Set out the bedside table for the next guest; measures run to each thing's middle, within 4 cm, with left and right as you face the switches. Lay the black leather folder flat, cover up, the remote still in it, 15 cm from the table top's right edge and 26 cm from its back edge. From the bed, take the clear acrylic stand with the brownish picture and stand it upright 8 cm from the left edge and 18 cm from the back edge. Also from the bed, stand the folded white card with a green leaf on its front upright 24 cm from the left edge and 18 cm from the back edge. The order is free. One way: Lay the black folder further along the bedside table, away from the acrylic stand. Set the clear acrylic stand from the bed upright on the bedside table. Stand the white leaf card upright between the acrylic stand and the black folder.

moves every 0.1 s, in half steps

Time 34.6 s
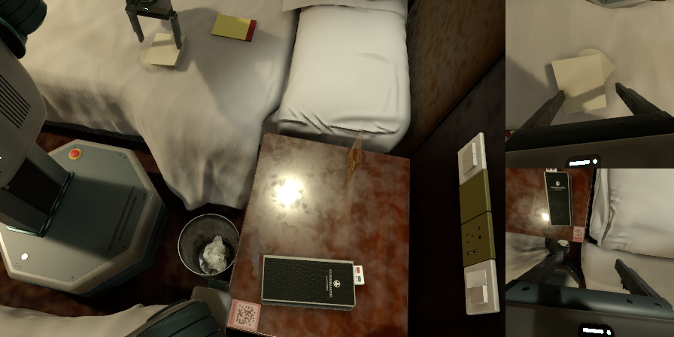C564 R484655245500600500479500402128e408600211 L422728478500600500402500522125e344656511

L512502496e521502505
L512502496e522504504
L514504495500500500503
L514504495
L512506496
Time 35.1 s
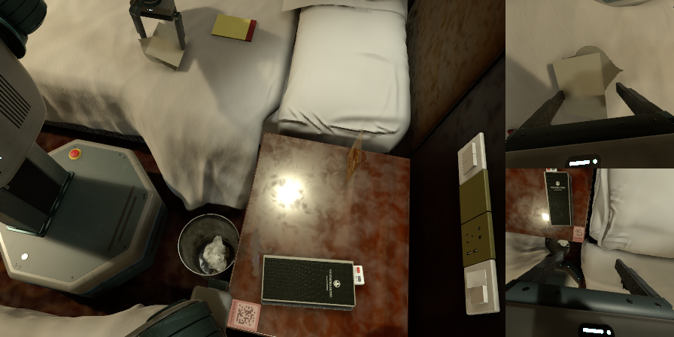C564 R484655245500600500479500402128e408600211 L425729478500600500402500522128e347657511

L510508498
L510508498
L508510497
L508510497
L506512498
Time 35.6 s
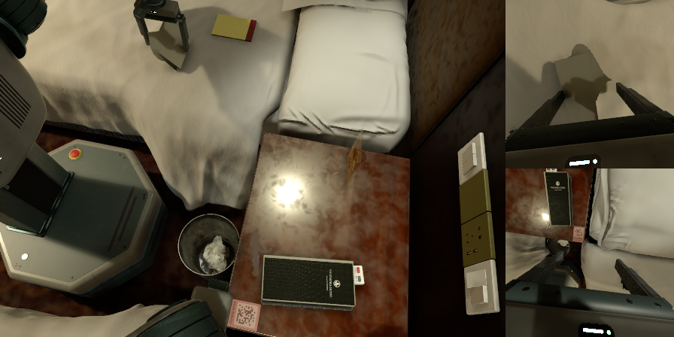C564 R484655245500600500479500402128e408600211 L428730477501600500402501522128e351656512

L506512498
L503512498
L503510498
hold
L500500500
